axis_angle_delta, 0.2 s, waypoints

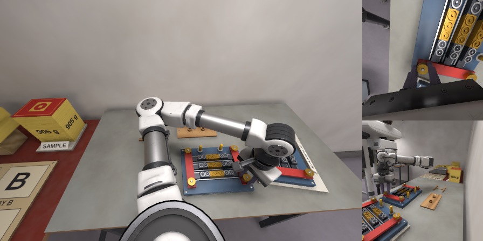R 413 -275 58, 0 0 -100, 93 37 0, 25. Base. Camera 250 -12 551, 70 -11 -71, -15 -99 0

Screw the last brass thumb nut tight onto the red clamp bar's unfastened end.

position: 0.2 -0.2 0.1; rotation: -0.02 -0.01 -1.00 30.6; gripper: 1.7
base: 0.0 0.0 0.0
